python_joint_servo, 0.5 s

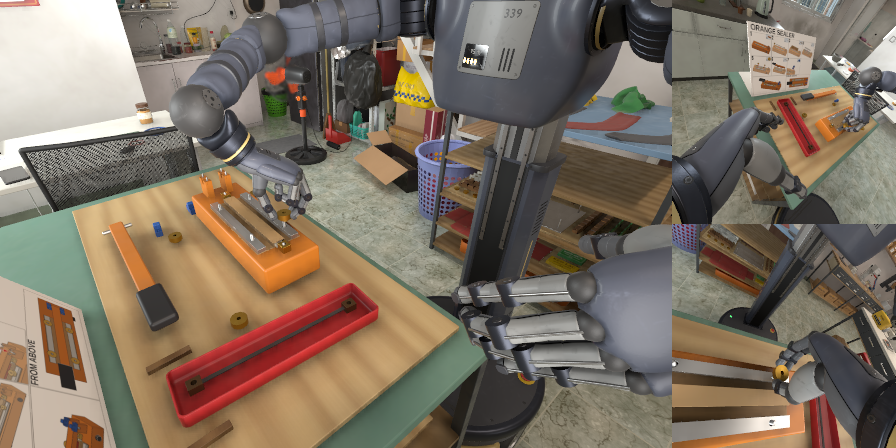R joints 82 27 -96 71 120 -94 -116, 496 -132 111, 0 1 -100, -93 37 0, 19, tips 15 30 124, 24 63 125, 6 64 125, -10 43 56, -22 42 51. L joints 34 50 -7 86 101 -89 20, 517 298 255, -36 -74 -57, -93 31 18, 96, tips 15 12 123, 21 -106 124, 4 -106 125, -13 -107 122, -28 -104 102. Torso joints 731. Base. Camera 766 371 441, -51 -67 -54, -78 63 -3
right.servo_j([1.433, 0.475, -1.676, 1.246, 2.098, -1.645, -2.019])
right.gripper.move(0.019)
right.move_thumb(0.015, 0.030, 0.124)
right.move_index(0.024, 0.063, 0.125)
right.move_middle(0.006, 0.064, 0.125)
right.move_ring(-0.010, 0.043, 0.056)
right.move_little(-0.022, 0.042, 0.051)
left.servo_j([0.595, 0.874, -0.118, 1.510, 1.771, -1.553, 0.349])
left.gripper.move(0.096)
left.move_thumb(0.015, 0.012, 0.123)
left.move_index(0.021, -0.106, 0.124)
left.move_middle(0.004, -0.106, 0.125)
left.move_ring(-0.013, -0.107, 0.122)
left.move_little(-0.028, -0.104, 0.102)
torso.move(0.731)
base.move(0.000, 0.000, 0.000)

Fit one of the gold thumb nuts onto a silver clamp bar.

right.servo_j([1.424, 0.470, -1.679, 1.235, 2.089, -1.640, -2.025])
right.gripper.move(0.004)
right.move_thumb(0.016, 0.042, 0.120)
right.move_index(0.022, 0.056, 0.123)
right.move_middle(0.006, 0.058, 0.123)
right.move_ring(-0.011, 0.042, 0.056)
